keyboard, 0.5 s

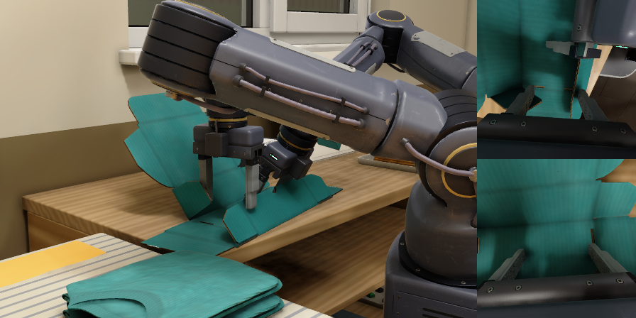R 49 308 1134, -41 88 25, 53 0 85, 110. L -14 275 1012, 1 100 -1, 85 -2 -52, 75. Base. Camera 326, 0 20 98, 100 -1 0

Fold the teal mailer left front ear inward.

L> d42 r35 s59 i5 q30 j3 x15
